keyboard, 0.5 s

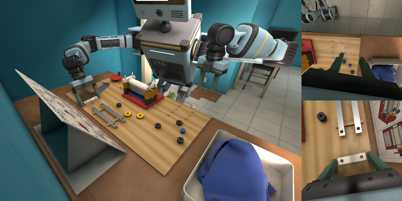R -329 443 666, 34 91 -25, -61 0 -79, 94. L 250 288 553, 1 100 0, 62 0 -78, 48. Base. Camera 470, 1 55 83, 100 -2 0

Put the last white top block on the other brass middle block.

R> x21
